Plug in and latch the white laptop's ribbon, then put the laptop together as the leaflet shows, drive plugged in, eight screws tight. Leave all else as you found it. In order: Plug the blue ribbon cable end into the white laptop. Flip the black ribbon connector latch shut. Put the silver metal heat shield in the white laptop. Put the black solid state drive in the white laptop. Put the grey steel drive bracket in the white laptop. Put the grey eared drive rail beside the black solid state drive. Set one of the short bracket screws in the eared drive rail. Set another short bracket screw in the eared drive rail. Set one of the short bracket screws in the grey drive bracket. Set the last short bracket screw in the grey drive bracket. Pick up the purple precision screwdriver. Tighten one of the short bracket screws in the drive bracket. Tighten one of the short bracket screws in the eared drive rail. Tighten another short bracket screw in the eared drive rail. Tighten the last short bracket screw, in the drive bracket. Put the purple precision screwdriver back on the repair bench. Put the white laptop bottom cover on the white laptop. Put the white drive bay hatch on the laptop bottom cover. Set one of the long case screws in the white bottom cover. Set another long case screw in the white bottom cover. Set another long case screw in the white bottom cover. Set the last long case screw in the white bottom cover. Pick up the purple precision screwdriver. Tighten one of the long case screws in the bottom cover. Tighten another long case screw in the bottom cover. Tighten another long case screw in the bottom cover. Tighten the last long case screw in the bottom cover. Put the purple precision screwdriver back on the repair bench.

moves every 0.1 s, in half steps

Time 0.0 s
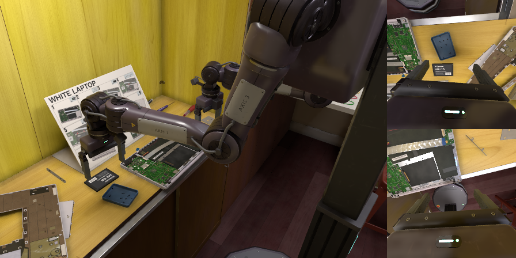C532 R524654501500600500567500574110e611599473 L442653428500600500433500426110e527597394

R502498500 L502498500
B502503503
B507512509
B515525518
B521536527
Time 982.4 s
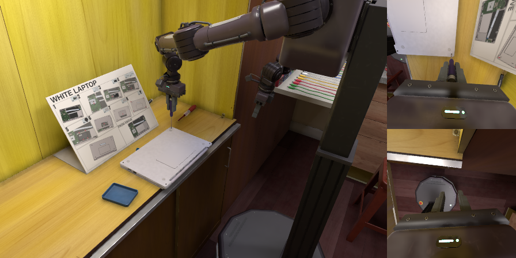C532 R582667550484599506538500592032e674588559 L486657534500600500424500565015e505563468

L502504498502604500500
L502504498502604500500
L502504498500604500500
L502504498500604500500
L502504498500604500500
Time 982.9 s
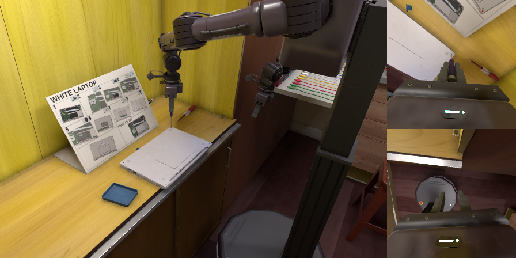C532 R582667550484599506538500592032e674588559 L486657534500600499509500600015e503556470

L502504498502604500500
L502504498502604500500
L502504498500604500500
L502504498500604500500
L502504498500604500500
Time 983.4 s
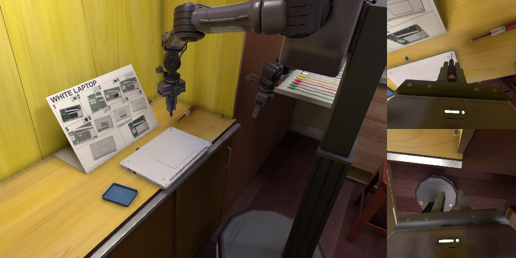C532 R582667550484599506538500592032e674588559 L486657534500600500587500550015e503550473

L502504498502604500500
L502504498502604500500
L502504498500604500500
L502504498500598500500
L502498498500562500500
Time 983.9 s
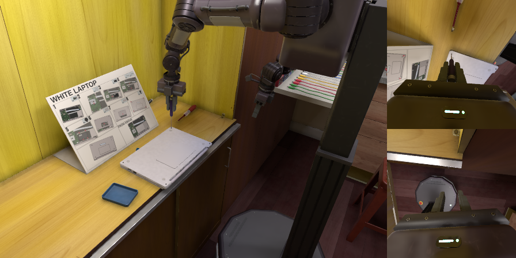C532 R582667550484599506538500592032e674588559 L486657534500600499592500460015e503543476

L501494496500516500500
L499494496500464500500
L499496496502422502500
L501498496500402502500
L501498494500398500500
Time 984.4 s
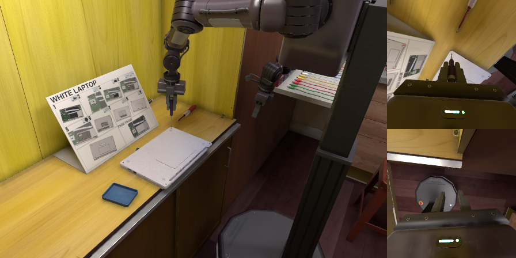C532 R582667550484599506538500592032e674588559 L486657534500600500600500499015e502546474

L501500496500400500500
L502500498500400500500
L502500498500400500500
L502498498500400500500
L502498498500400500500
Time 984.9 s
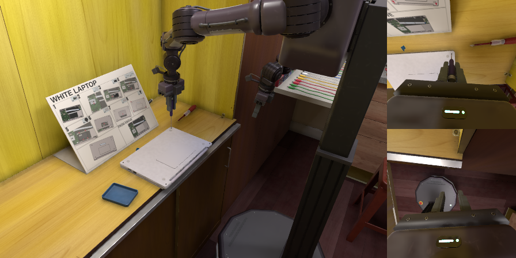C532 R582667550484599506538500592032e674588559 L486657534500600500559500581015e502553470

L502498498500398502500
L501500496500398502500
L501500496500400500500
L502500498500400500500
L504498499500400500500
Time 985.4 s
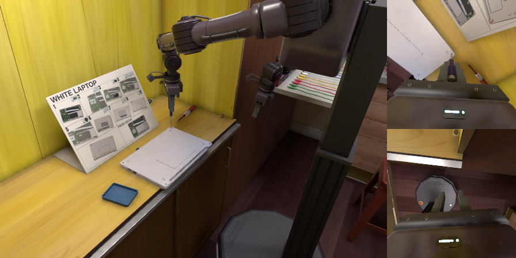C532 R582667550484599506538500592032e674588559 L486657534500600500477500597015e504560468

L503498497500398500500
L502498498500398500500
L502500498500398500500e508516500
L502500498500400500500
L502498500500400500500
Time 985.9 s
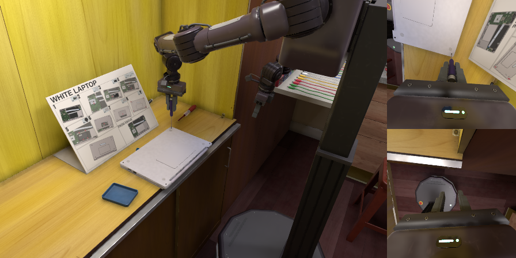C532 R582667550484599506538500592032e674588559 L487657534500600500407500537015e505565467

L502498500500398500500
L502498498500400502500
L502500498500400502500
L502500498502398500500
L502500498502406500500e507510503
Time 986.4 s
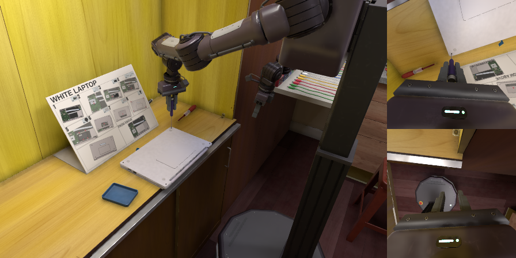C532 R582667550484599506538500592032e674588559 L487657534500600500422500437015e508570466

L501502496500442500500
L502504498500480500500
L502504498
hold
hold
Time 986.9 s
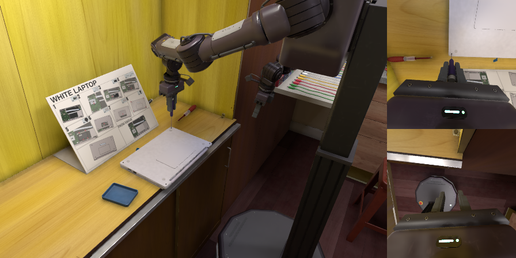C532 R582667550484598506538500592032e674588559 L487657534500600500441500419015e508571466

L502504498500544500500
L502504498500586500500
L501504496500602500500
L501504496500604500500
L501504496500604500500
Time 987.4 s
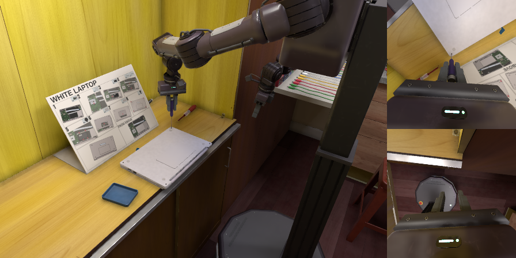C532 R582668550484598506538500592032e674588559 L487657534500600500403500475015e507568467

L501504496500602500500
L501504496500604500500
L501504496500604500500
L499504496500604500500e492476510
L499504496500604500500
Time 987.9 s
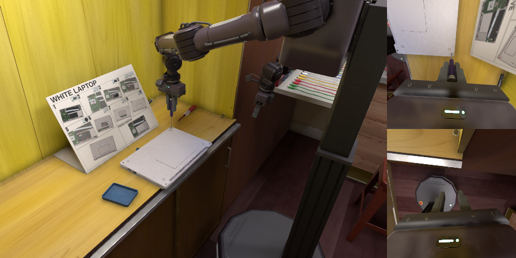C532 R582668550484598506538500592032e674588559 L487657534500600500424500565015e505562468

L500504498500604500500
L502504498500604502500
L502504498502604502500
L499504496502604500500
L500504498502604500500
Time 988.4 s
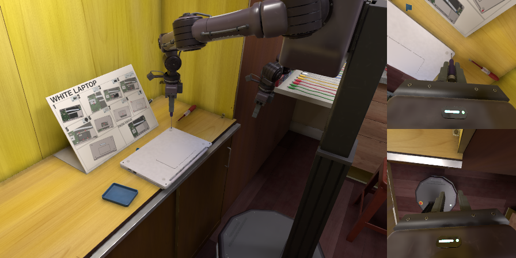C532 R582667550484598506538500592032e674588559 L487657534500600500500500600015e503557470

L500504498500604502500
L500504498500604502500
L500504498502604500500
L500504498502604500500
L500504498502604502500e500472518
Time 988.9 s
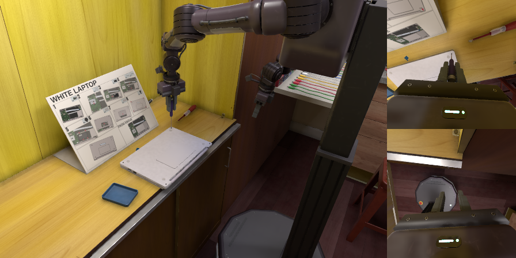C532 R582667550484599506538500592032e674588559 L486657534501600499586500550015e503551472

L502504500502606502500
L502504500502606500500
L502504500500604500500e506486511
L502504500502596500500
L502498498502562500500
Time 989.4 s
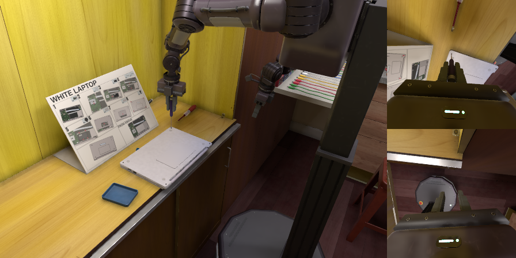C532 R582668550484599506538500592032e674588559 L486657534500600499592500460015e503544476

L502494498502518500500
L501494496500464500500
L501496496500420500500
L501498496500402500500
L499498496500400502500
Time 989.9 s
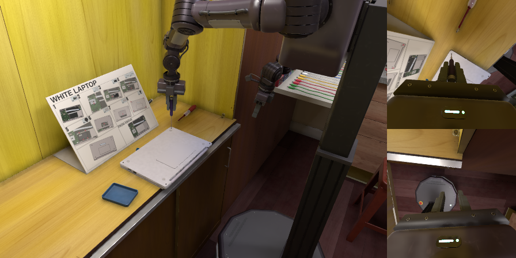C532 R582667550484599506538500592032e674588559 L486657534500600500599500489015e502547473

L501500496500400500500
L501500496500400500500
L502498498500400500500
L502498498500398500500
L501500496500398500500
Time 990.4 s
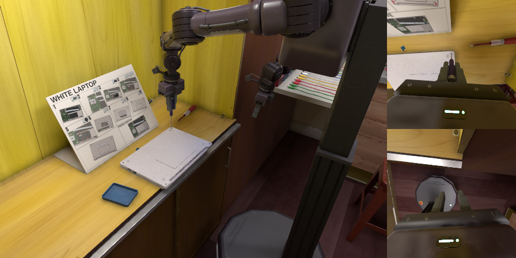C532 R582667550484599506538500592032e674588559 L486657534500600500559500581015e502554470

L501500496500400500500
L502498498500400500500
L504498499500398500500e506516501
L503500497500400500500
L502498498500400500500
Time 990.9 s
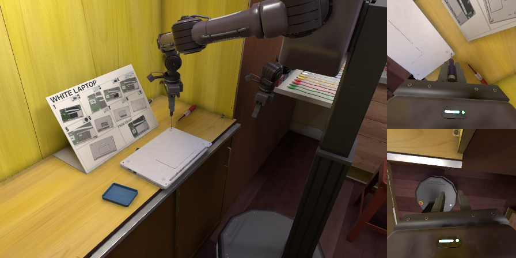C532 R582667550484599506538500592032e674588559 L486657534500600500476500597015e503559468

L502500498500400500500
L502500498500400500500
L502500498500398500500
L502498498500398500500
L502498498500400500500
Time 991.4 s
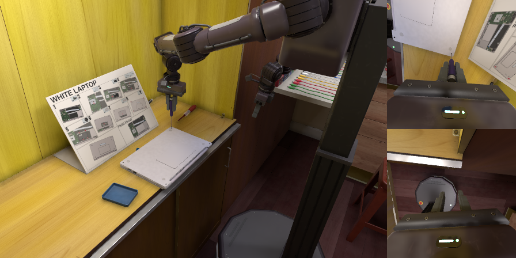C532 R582667550484599506538500592032e674588559 L487657534500600500404500528015e505565466

L502498498500400500500
L502498500500400500500
L502500500500398500500
L502500498500398500500
L502500498500406500500e507508503
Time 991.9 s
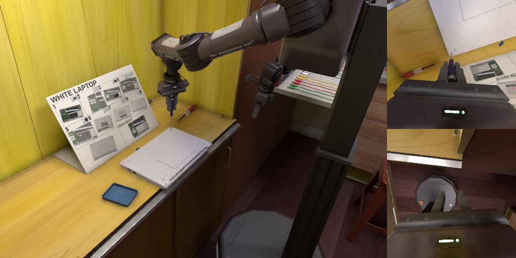C532 R582667550484599506538500592032e674588559 L487657534500600500422500437015e508570466

L502502498500442500500
L500504498500480500500
hold
hold
hold
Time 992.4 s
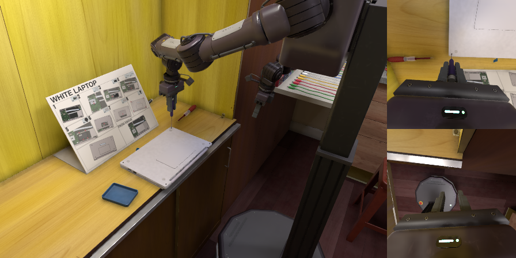C532 R582667550484598506538500592032e674588559 L487657534500600500441500419015e509571467

L502504498500544500500
L501504496502586500500
L501504496502602500500
L501504496500604502500
L502504498500604502500
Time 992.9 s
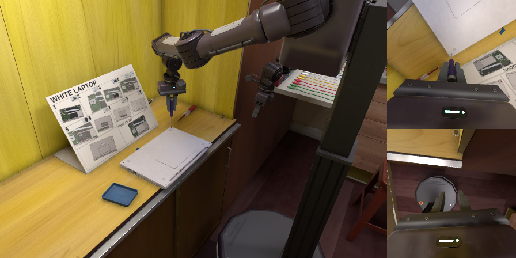C532 R582667550484598506538500592032e674588559 L487657534500600500403500475015e507568467

L502504498500602500500
L500504498500602500500
L501504496502604500500
L501504496502604500500
L502504498502604502500
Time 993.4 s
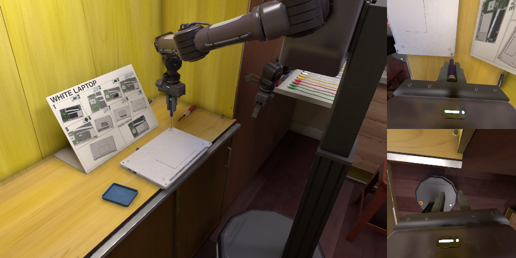C532 R582667550484598506538500592032e674588559 L487657534501600500424500564015e505563467

L500504498500604502500e494476511
L500504498500604500500
L500504498500604500500
L502504498502604500500
L502504498502604500500
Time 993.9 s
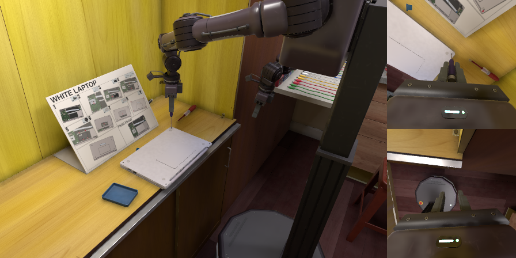C532 R582668550484599506538500592032e674588559 L486657534500600499509501600015e503557470

L502504498502604500500
L502504498502604500500
L502504498502606500500
L502504500500604500500
L502504500500604502500
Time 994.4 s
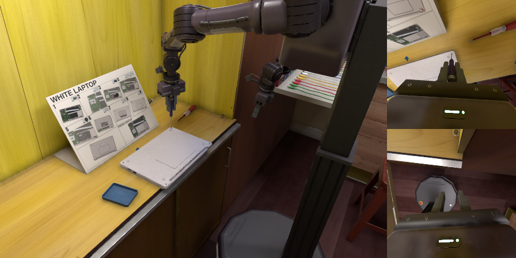C532 R582667550484598506538500592032e674588559 L486657534501600500582500558015e503551472

L502504498502604500500e501472514
L502504498502604500500
L502504498502604500500
L502504498500598500500e504492511
L502498498500562500500
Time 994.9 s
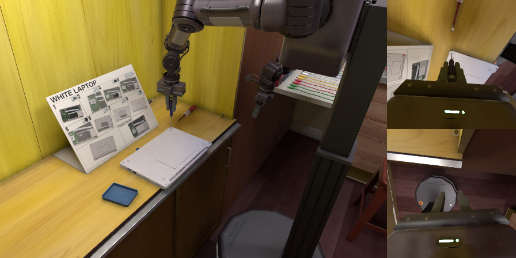C532 R582667550484599506538500592032e674588559 L486657534500600500594500467015e503545476

L502494498500516500500
L501494496502462500500
L503496495502422500500
L501498496500404500500
L501500496500398500500
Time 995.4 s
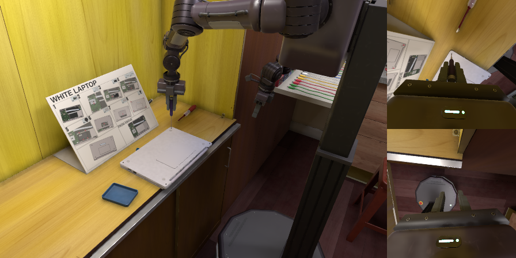C532 R582667550484599506538500592032e674588559 L486657534500600500599500489015e502548473

L499500496500398500500
L500500498500400500500e503518497
L502498498500400500500
L503498497500400502500
L503500495500398500500
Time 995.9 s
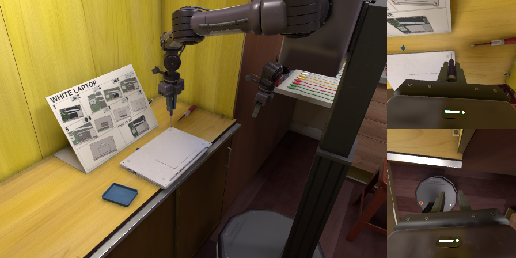C532 R582667550484599506538500592032e674588559 L486657534500600500559500581015e502554470

L501500496500398500500
L502498498500400500500
L502498500500400500500
L502498498500400500500
L502500498500400500500
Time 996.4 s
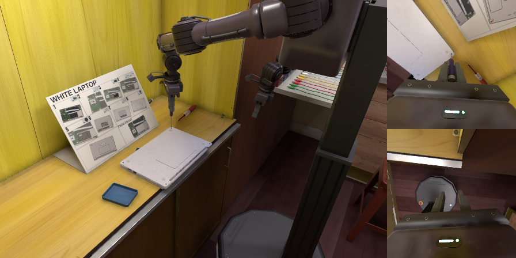C532 R582667550484599506538500592032e674588559 L486657534500600500468500595015e504560468

L502500498500400500500
L502498498500398500500
L503498497500398500500
L503500497500400500500
L502500498500400500500
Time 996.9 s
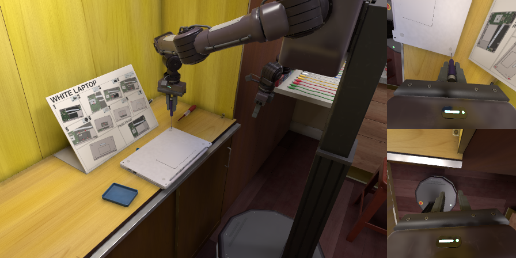C532 R582667550484599506538500592032e674588559 L487657534500600500404500528015e506566466

L500498500500400500500
L502498500500400500500e507510503
L502498500500398500500
L502498498500398500500
L502500498500406500500
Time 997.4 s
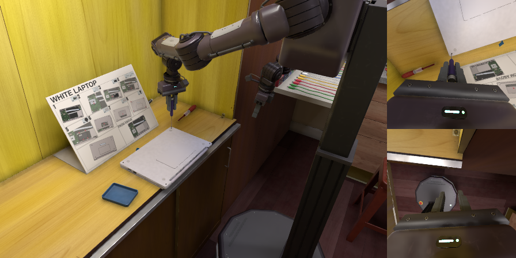C532 R582667550484599506538500592032e674588559 L487657534500600500422500437015e508570466

L501504496500442500500
L502506498500480500500
hold
hold
hold
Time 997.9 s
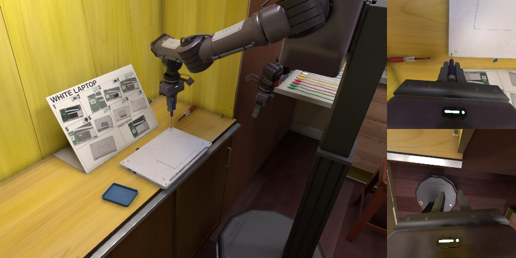C532 R582667550484599506538500592032e674588559 L487657534500600499441500419015e509571467

L501504496502544500500
L501504496502586500500
L502504498502602500500
L502504498500604502500
L502504498500604502500
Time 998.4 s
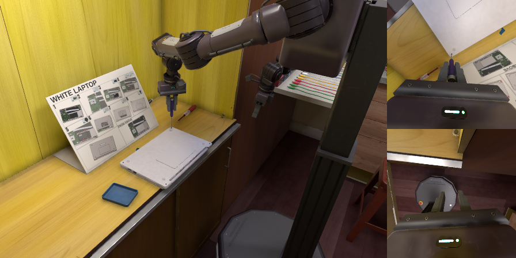C532 R582667550484598506538500592032e674588559 L487657534500600500406500466015e507569467

L500504498500604500500
L500504498502604500500e491476506
L502504498502604500500
L502504498502604500500
L502504498500604502500
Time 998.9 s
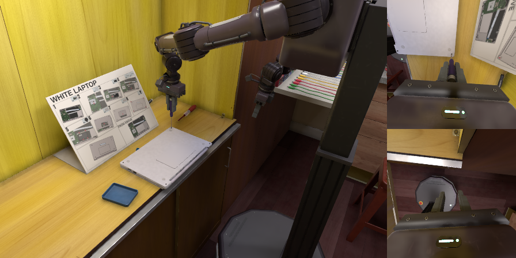C532 R582668550484599506538500592032e674588559 L487657534500600500424501565015e505563468

L502504498502604500500
L500504498502604500500
L502504498502604500500
L502504498500604502500
L502504498500604502500
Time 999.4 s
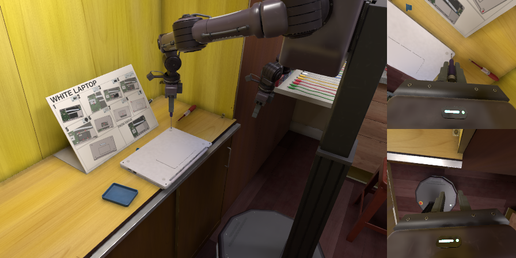C532 R582667550484598506538500592032e674588559 L486657534500600500509500600015e503558469

L502504498500604500500
L500504498500604500500
L502504498502606500500
L502504498502606500500e499472513
L502504498500604500500
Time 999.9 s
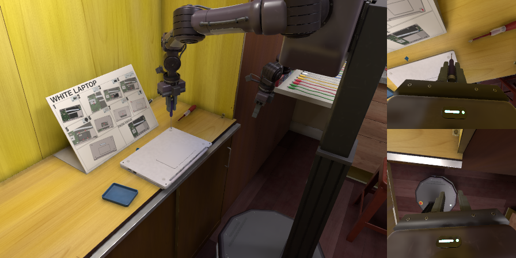C532 R582667550484599506538500592032e674588559 L486657534500600500587500550015e503551472

L502504498500604500500
L502504498500604500500
L502504498500604500500
L502504498500598500500e505490513
L501498496502562500500
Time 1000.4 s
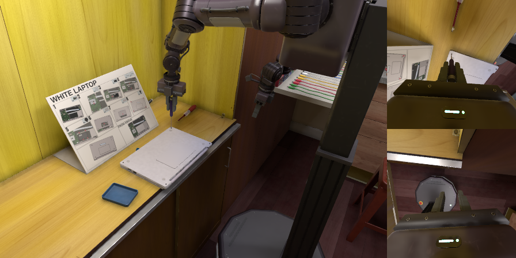C532 R582668550484598506538500592032e674588559 L486657534500600499592500460015e503545476

L501494496502516500500
L499494496500464500500
L499496496500422500500
L501498496500402500500
L501500496500400500500
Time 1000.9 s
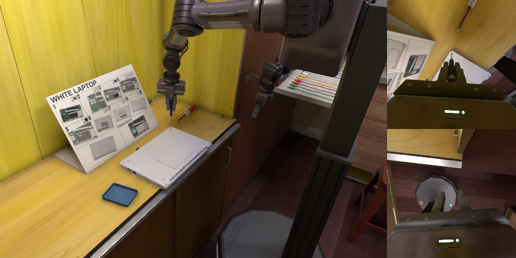C532 R582667550484599506538500592032e674588559 L486657534500600500600500499015e502548473

L502500498500400500500
L502498498500400500500
L501498496500400500500
L501500496500398500500
L502500498500398500500e505518495
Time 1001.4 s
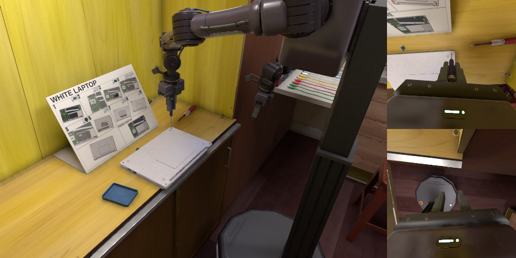C532 R582667550484599506538500592032e674588559 L486657534500600500559500581015e503555470

L502498498500400500500
L503498497500400500500
L503500497500398500500
L502500498500398500500
L502498498500400500500
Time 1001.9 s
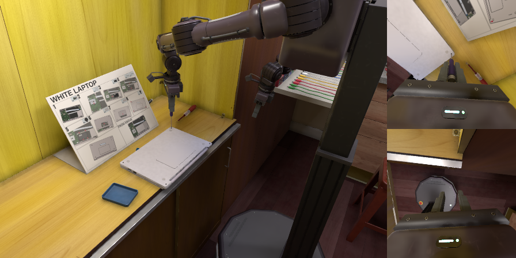C532 R582667550484599506538500592032e674588559 L486657534500600500476500597015e504560468

L502498498500400500500
L502500498498400500500
L502500498500400500500
L504498499500400500500
L502498498500398500500
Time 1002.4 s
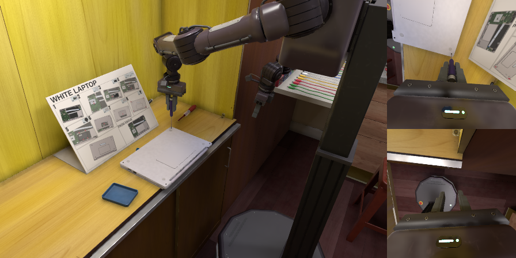C532 R582667550484599506538500592032e674588559 L487657534500600500404500528015e506566466

L502498498500398500500
L502500498500400500500
L502498500500400500500e507510505
L502498498500400500500
L500498498500406500500
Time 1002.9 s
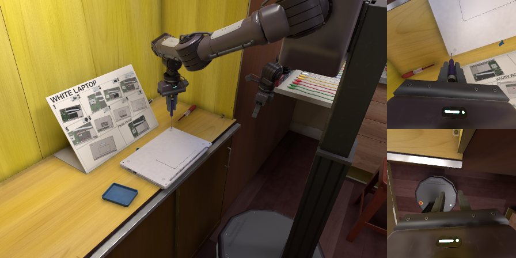C532 R582667550484599506538500592032e674588559 L486657534500600500422500438015e508570466

L502504498500440500500
L502506498
hold
hold
hold
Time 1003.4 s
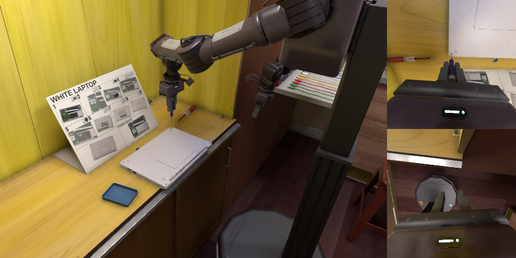C532 R582667550484599506538500592032e674588559 L487657534500600500441500419015e509572466

L502504498500542500500
L502504498502586500500
L502504498502602500500
L502504498502604502500
L502504498500604502500
